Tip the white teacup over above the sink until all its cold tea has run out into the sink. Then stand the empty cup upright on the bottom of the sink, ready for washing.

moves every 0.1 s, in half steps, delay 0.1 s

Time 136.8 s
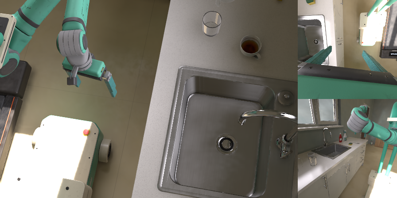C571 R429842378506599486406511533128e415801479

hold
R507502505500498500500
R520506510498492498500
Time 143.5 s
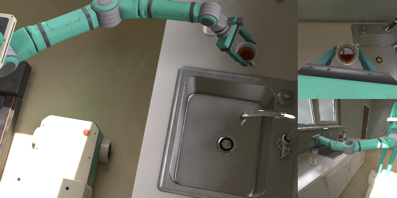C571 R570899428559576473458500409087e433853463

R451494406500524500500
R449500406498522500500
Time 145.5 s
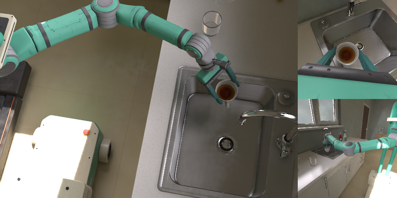C571 R549904393543584468428511432087e434853461

R489506498536514505500
R487508498536514505500e523470463
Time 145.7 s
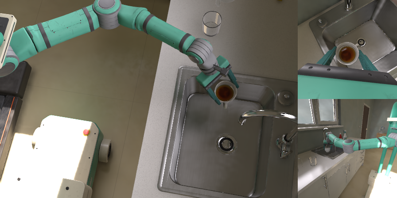C571 R548905392540589477424518438087e437848457

R489506498535514503500
R492506500535514501500
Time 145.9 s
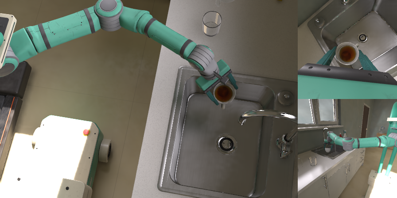C571 R547906392537592487420525445087e439846453

R490504500535514501500
R490504500537514501500
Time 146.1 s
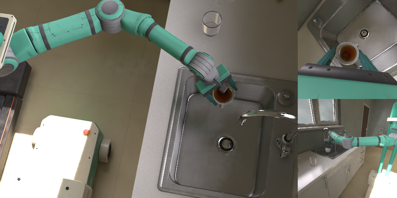C571 R546907392537593497417531453087e441843450

R491502498536514499500
R491500498536512499500
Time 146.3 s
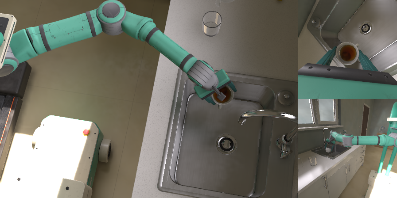C571 R545908392537592508415537462087e442840446

R491498498536512497500
R493498495536512497500
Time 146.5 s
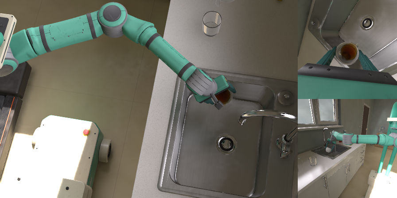C571 R545908392539590519414543472087e444837441

R491498498536512497500
R491496498536512495500
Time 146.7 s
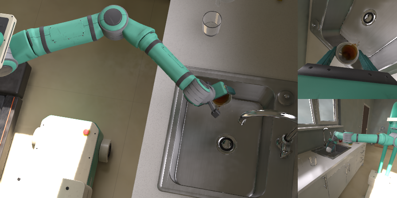C571 R544908392541587529414547482087e445835437

R493494497535512493500
R493496497535510493500
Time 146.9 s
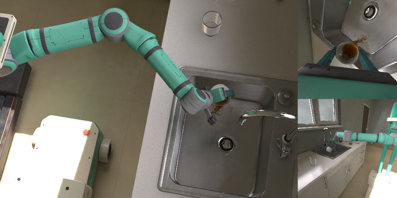C571 R543907391545581538414551492087e446834434

R493494495535510493500
R493492495535510493500
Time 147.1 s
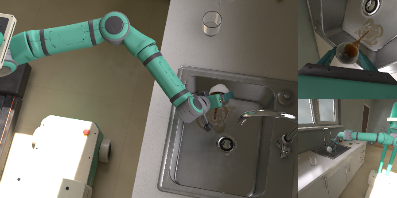C571 R542907391549574547416554502087e446833430

R493490495537508493500
R493490495537508491500
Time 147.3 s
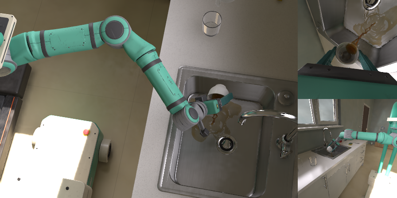C571 R542906391552566555417555513087e447832425

R493490493536508489500
R491488496535506489500
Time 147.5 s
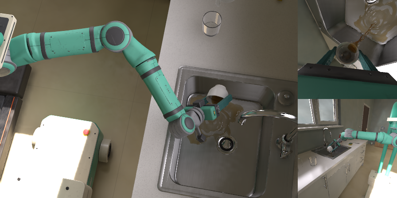C571 R541905390557555561420556523087e448832420

R490488492535506489500
R493486493536506489500
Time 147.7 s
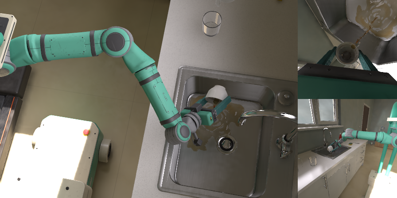C571 R540904389560545566423556532087e448832416

R493486493535504489500
R493486493531502490500
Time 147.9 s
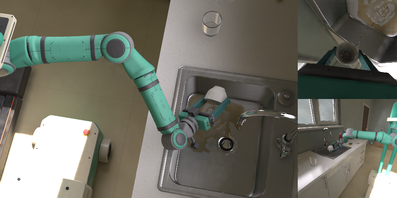C571 R539902388563533570426554541087e448833411

R495490495523502491500
R497494496515502495500
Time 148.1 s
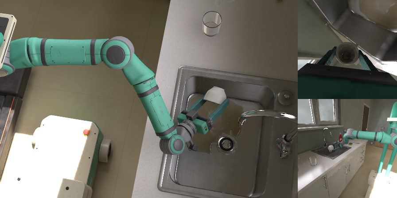C571 R539901388565525572429552546087e448835407

hold
hold
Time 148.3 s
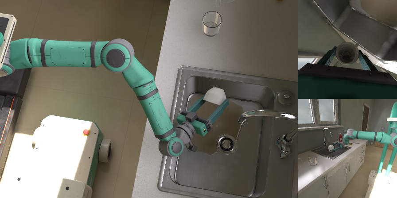C571 R539901388565522573429552548087e448835406

hold
R499504494496498501500
